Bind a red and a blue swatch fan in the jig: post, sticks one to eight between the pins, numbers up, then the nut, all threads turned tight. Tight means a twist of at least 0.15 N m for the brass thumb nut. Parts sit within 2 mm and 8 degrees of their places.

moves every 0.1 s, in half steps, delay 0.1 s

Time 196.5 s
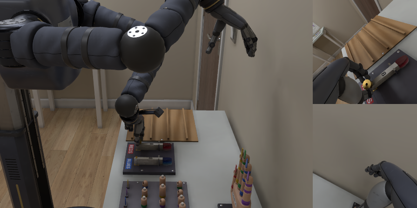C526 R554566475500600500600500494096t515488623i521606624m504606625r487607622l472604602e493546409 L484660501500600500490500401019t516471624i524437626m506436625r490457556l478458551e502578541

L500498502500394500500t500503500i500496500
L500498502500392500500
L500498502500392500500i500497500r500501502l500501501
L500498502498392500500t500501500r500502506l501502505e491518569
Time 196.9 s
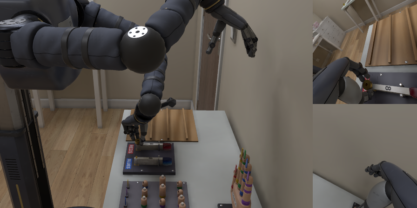C526 R554566475500600500600500494096t515488623i521606624m504606625r487607622l472604602e493546409 L485660501500600500563500422026t515473624i524433626m506433625r490457556l478458551e500584549

L500498500498392500500m500499500r500502504l500501504
L500498500500392500500r501503504l501502504e473528589
L498500502500390500500r501502504l501501505
L498500502500390498500l501501504
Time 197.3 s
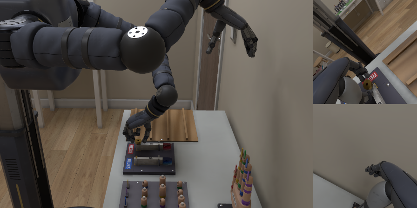C526 R554566475500600500600500494096t515488623i521606624m504606625r487607622l472604602e493546409 L485660501500600501600500495027t515474624i524431626m506432625r490460561l478461556e496590566

L500500500500392498500r500500502e458510595
L500500500498392498500r499500502l500500501
L498500500498392498500
L496500500498392498500r500499501
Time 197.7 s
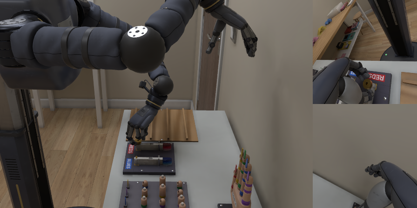C526 R554566475500600500600500494096t515488623i521606624m504606625r487607622l472604602e493546409 L485660501500600501571499571027t515474624i524431626m506432625r490461565l479461559e487593587

L496498498498396500500r500499501e422536563
L496498496498402498500e396570543
L498500500500402498500e390576524
L500500500500400498500
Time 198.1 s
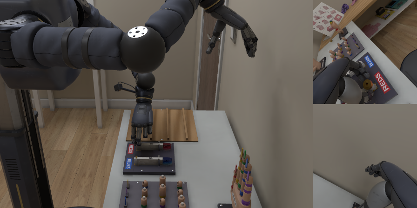C526 R554566475500600500600500494096t515488623i521606624m504606625r487607622l472604602e493546409 L484660501499600501500499600027t515474624i524431626m506432625r490460566l479461559e470601600

L500500498500398496500
L500500496500394496500
L500500496502392498500
L500500496502390498500
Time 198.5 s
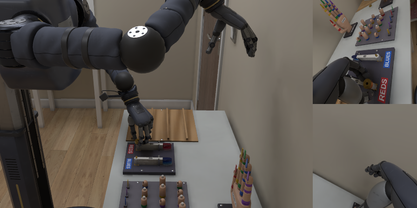C526 R554566475500600500600500494096t515488623i521606624m504606625r487607622l472604602e493546409 L484660501499600500429499571027t515474624i524431626m506432625r490460566l479461559e448616598

L498498498502418498500
L498498498502464498500
L500498498502492498500
hold
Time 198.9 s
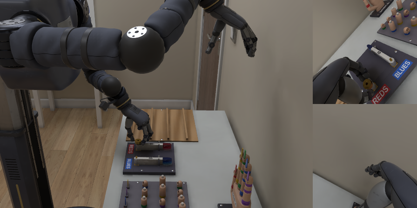C526 R554566475500600500600500494096t515488623i521606624m504606625r487607622l472604602e493546409 L484660501500600500405500530027t515474624i524431626m506432625r490460566l479461559e433627584

Li500501500
Lt500496500i500506500m500504500
hold
Lt500496500i499506500m500504500
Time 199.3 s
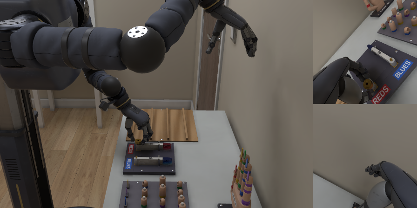C526 R554566475500600500600500494096t515488623i521606624m504606625r487607622l472604602e493546409 L484660501500600500405500530023t515472624i524434626m506434625r490460566l479461559e433628583

Lt500496500i499504500m500504500
Lt500499500i499502500m500499500
Lt500494498i500503498m500501499r500500499l500500499
Lt501490497i499505498m500503498r500500497l501500497
Lt501487496i499507498m500505498
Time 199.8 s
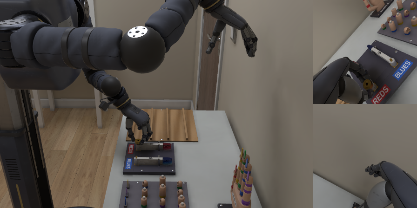C526 R554566475500600500600500494096t515488623i521606624m504606625r487607622l472604602e493546409 L484660501500600500405500530020t515471624i524437626m506436625r490460566l479461559e433628583

L500500500500528500500m500505498r500500497
L500500498500570500500i499508498m500506498r500500497l501499497
L500500500500596500500t501488497e585436583
L500500502498602500500r500500497
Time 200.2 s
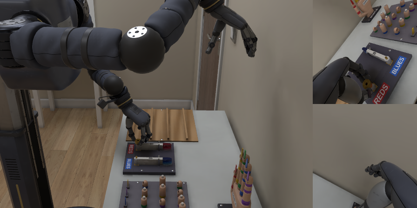C526 R554566475500600500600500494096t515488623i521606624m504606625r487607622l472604602e493546409 L484660500500600501415500553017t515469624i524437626m506437624r490460562l479461556e438624589

L500500502498602500500r500499497l500500498
L500500500500602502500l500500498
L500500500500604502500
L502500502498604502500r500499498l500499499
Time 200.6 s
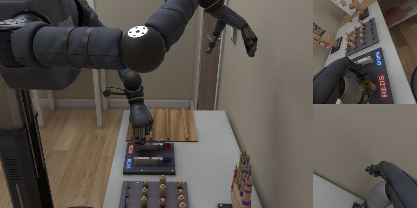C526 R554566475500600500600500494096t515488623i521606624m504606625r487607622l472604602e493546409 L484660501501600501476499597017t515470624i524438625m507437624r490459559l479460553e460608601

L502500502498602502500
L502500500500602502500
L500500498500604500500t501487496r499499499l500499499
L500500498500604500500
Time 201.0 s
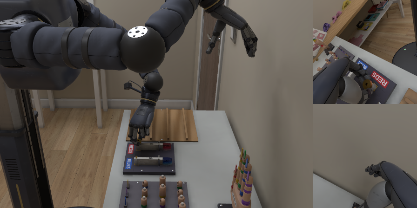C526 R554566475500600500600500494096t515488623i521606624m504606625r487607622l472604602e493546409 L485660501501600501551499586017t515470624i524438626m507437624r490459557l479459552e478598594

L500500500500604502500
L500500500502604502500
L500500498502602500500
L500500498502602500500
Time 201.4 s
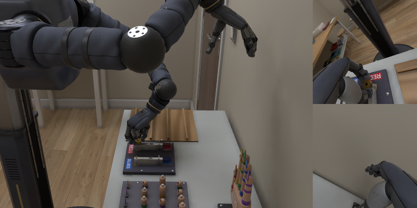C526 R554566475500600500600500494096t515488623i521606624m504606625r487607622l472604602e493546409 L485660501501600500597499524017t515470624i524438626m507437624r490458556l478458551e489596577

L500500500502602500500
L500500500500602500500
L500500498500602500500e521476429
L500500498502602500500
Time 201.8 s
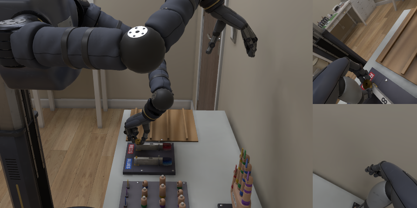C526 R554566475500600500600500494096t515488623i521606624m504606625r487607622l472604602e493546409 L485660501500600499586499449017t515470624i524438626m507437624r490458556l478458551e495593559

L500500498502602500500e523452435
L500500500500602500500t501488497m499505499r500499499
L500500500500586500500t500494498i499503499m500502499
L498500500502562500500t500501500i500499500m501500500r500501500
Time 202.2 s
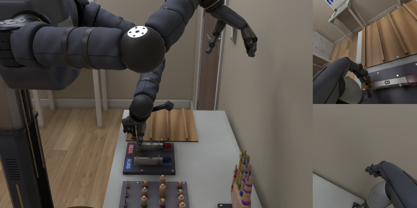C526 R554566475500600500600500494096t515488623i521606624m504606625r487607622l472604602e493546409 L485660501500600500525500403017t515470624i524438626m506437624r490458556l478458551e500584546

L498500500500508500500t500502500i500498500m501498500r500501500e503492492
L500500500500440500500t500502500i500497500m500497500
L502498500500400500500t500503500i500497500m500496500
L500498502498390500500t500502500
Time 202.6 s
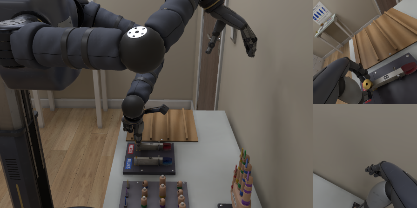C526 R554566475500600500600500494096t515488623i521606624m504606625r487607622l472604602e493546409 L484660500501600500519500402021t515472624i524436626m507435625r490458556l478458551e500583545

L500498502498392500500m500499500
L500498502500392500500i500498500r500500503l500501501e487520568
L500498500500392500500t500501500r500501503l501502505
L500500500498392500500m499500501r500501507l500501504
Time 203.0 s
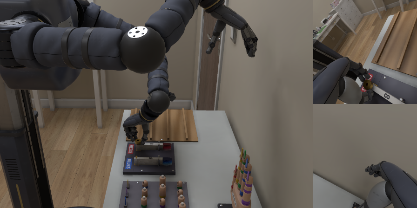C526 R554566475500600500600500494096t515488623i521606624m504606625r487607622l472604602e493546409 L485660501501600500586500449026t515474624i524433626m507432625r490458557l478459551e498589558

L500500502498392500500m499499501l500501503e470516594
L498500502498392500500l500500502
L498500500498392498500r500500502
L498500500500390498500r500500502l500500502
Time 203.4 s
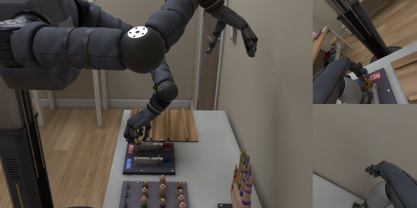C526 R554566475500600500600500494096t515488623i521606624m504606625r487607622l472604602e493546409 L485660501500600500596500529027t515474624i524432626m506432625r490459563l478460556e491593577

L498500500500392500500r500500502e449502584
L498500500498396500500r500500502l500500502
L496500498498398498500e420536561
L496500498498400498500l501500501e398564543
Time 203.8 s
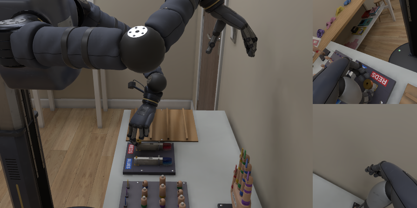C526 R554566475500600500600500494096t515488623i521606624m504606625r487607622l472604602e493546409 L485660501500600501544499590027t515474624i524432626m506432626r490459565l478460558e480595595

L498500500500400498500
L498498500500398498500
L500500498500396496500l500501501e399576481
L500500496500394496500
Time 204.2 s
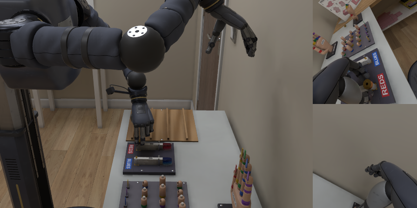C526 R554566475500600500600500494096t515488623i521606624m504606625r487607622l472604602e493546409 L484660501499600500469499595027t515474624i524432626m506432626r490459566l479460559e459608602

L500500498500392498500
L500500498502390498500
L498500498502402498500
L498500498502444498500
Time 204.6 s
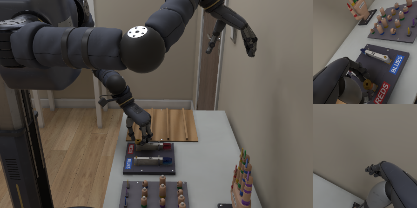C526 R554566475500600500600500494096t515488623i521606624m504606625r487607622l472604602e493546409 L484660501499600499409500542027t515474624i524432626m506432626r490460566l478461560e437625588

hold
hold
hold
Lt500496501i500506500m500505500
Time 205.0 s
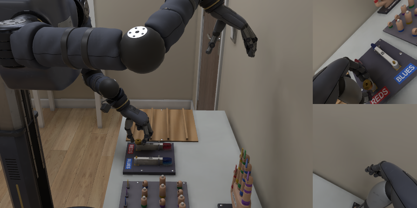C526 R554566475500600500600500494096t515488623i521606624m504606625r487607622l472604602e493546409 L484660501500600500402500519027t515474624i524432626m506432626r490460566l478461560e431629580

hold
Lt500496500i500506500m500506500
Lt500497500i500502500m500502500
Lt500493498i499504499m500502499r500500499l501500499
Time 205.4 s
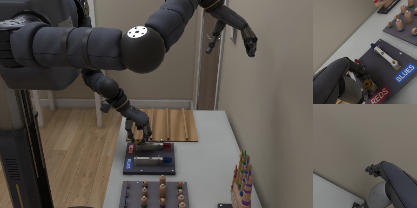C526 R554566475500600500600500494096t515488623i521606624m504606625r487607622l472604602e493546409 L484660501500600500402500519020t515472625i524437626m506437626r490460566l478461560e431629580

Lt501488497i499506498m500504498r500500497l501500497
L500500500500512500500t501485495i499508497m500506497e516492516
L500500500500552500500r500500497l501500497
L500498500500590500500t502486496i498510497m500507498r500500497l501499497
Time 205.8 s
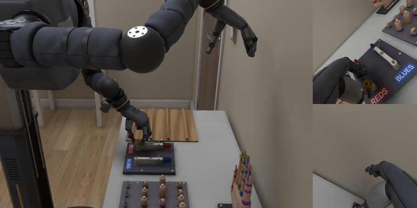C526 R554566475500600500600500494096t515488623i521606624m504606625r487607622l472604602e493546409 L484660501500600500403500523017t515469624i524437626m506438625r490460564l479461557e433628581

L500498502500604502500m500506498
L500500502500606502500t501486496r500500497l500500498
L500500500500606502500r500500497l500500498
L500498500498606502500
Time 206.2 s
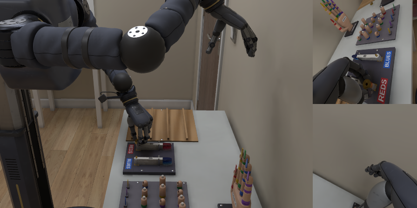C526 R554566475500600500600500494096t515488623i521606624m504606625r487607622l472604602e493546409 L484660501500600501443499582016t516469624i524437626m506439625r490460561l479460554e450615598

L500498502498604502500r500499497l500499498
L502500502498600502500
L502500500500602502500
L500500500500606502500
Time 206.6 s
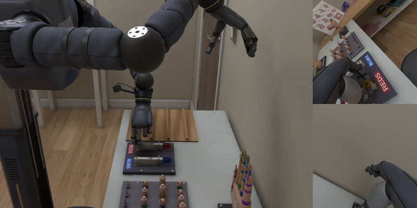C526 R554566475500600500600500494096t515488623i521606624m504606625r487607622l472604602e493546409 L484660501500600501517499599016t516469624i524437626m506439625r490459557l479460552e471601600

L500500500500608502500r499499499l500499499
L500498500500606502500
L500500500500606502500
L500500498500606500500t500486496r500498499l500499500
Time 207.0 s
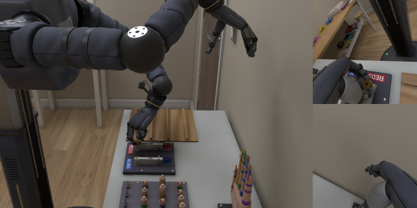C526 R554566475500600500600500494096t515488623i521606624m504606625r487607622l472604602e493546409 L484660501500600501583499556016t516470624i524437626m506439625r490458556l478459551e485597585

L500500498500606500500
L500500498502606500500
L500500498502604500500e529476414
L500500500500604500500
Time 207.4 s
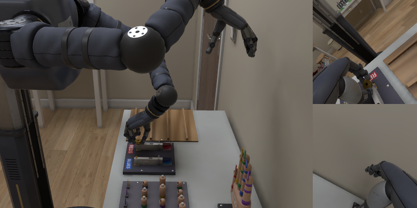C526 R554566475500600500600500494096t515488623i521606624m504606625r487607622l472604602e493546409 L484661501500600500598500479016t516470624i524437626m506439625r490457556l478458551e494594566

L500498500500606500500
L500498498500604500500e519468436
L500500498500604500500e523450437
L500500500502598500500t500490497i499507498m500503499
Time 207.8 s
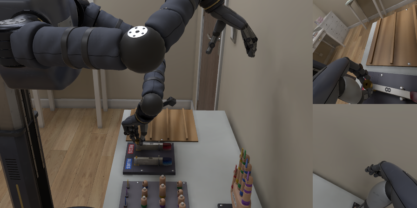C526 R554566475500600500600500494096t515488623i521606624m504606625r487607622l472604602e493546409 L484660501500600500553500415016t516470624i524437626m506439625r490457556l478458551e498588551

L498500500502576500500t500497500i500502500m500501500
L498498500500540500500t500501500i500499500m500499500
L500498500500474500500t500502500i500498500m500498500
L500498500500418500500t500503500i500497500m500496500e495520529
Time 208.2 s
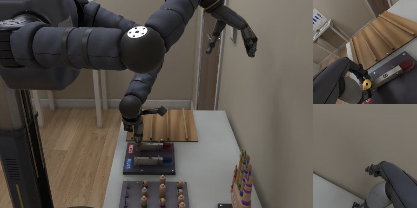C526 R554566475500600500600500494096t515488623i521606624m504606625r487607622l472604602e493546409 L484660501500600501500501400018t516471625i524437626m506438625r490457556l478458551e501582543

L500498500498394500500t500504500i500496500m500496500
L500498500498390500500
L500500502500390500500t500501500i500497500m500498500r500502502l500501502
L500500502500392500500i500499500m500498500r500501504e486518572
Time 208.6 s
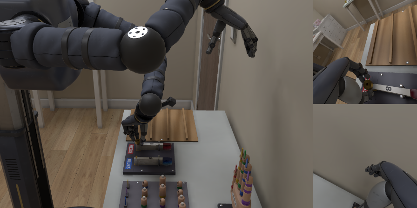C526 R554566475500600500600500494096t515488623i521606624m504606625r487607622l472604602e493546409 L484660501500600500566500425026t515475625i524433626m506434625r490457556l478458551e499587552

L500498502500392500500r500502507l501502506
L500498500498392500500l501501503
L500500500498392498500r500500504l501502504e468514596
L498500502500392498500r500500502l501501503
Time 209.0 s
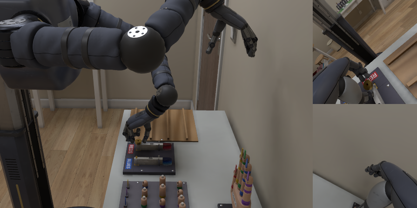C526 R554566475500600500600500494096t515488623i521606624m504606625r487607622l472604602e493546409 L485660501500600501600500498028t515475625i524431626m506432625r490459562l478460556e494592570

L498500502500392500500r500500502
L498500500498392498500l500500502
L498500500498394498500r500501501
L498500498498396498500r500501501e437516567
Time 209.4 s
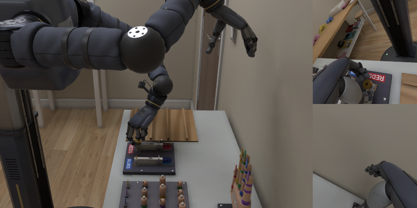C526 R554566475500600500600500494096t515488623i521606624m504606625r487607622l472604602e493546409 L485660501500600501569499573028t515475625i524431626m506432625r490459565l479461559e485594590

L496500498498400498500e413546552
L496498498498400498500r500500501e403562535
L498500500500398498500
L500498498500398498500
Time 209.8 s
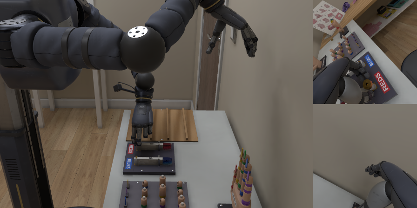C526 R554566475500600500600500494096t515488623i521606624m504606625r487607622l472604602e493546409 L484660501499600501498499600028t515475625i524431626m506432625r490460566l479461559e467602601

L500500496502396496500
L500500496502392496500
L500500498500390496500
L498500498500392498500
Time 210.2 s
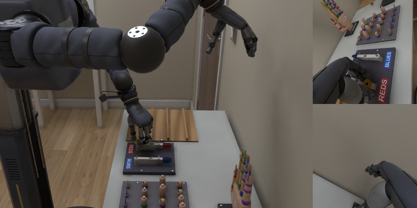C526 R554566475500600500600500494096t515488623i521606624m504606625r487607622l472604602e493546409 L484660501499600500427499568028t515475625i524431626m506432625r490460566l479461559e447618596

L498500498502422498500
L498498498504466498500
hold
L500500500
